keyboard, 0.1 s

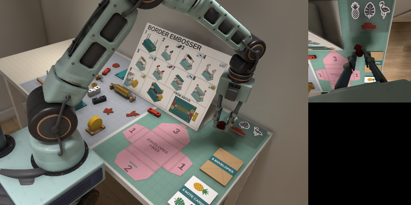R 277 549 637, -2 100 -1, 89 1 -46, 26. Base. Camera 641, 5 60 80, 100 -8 0

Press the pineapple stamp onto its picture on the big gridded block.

> d15 w19 e3 x26
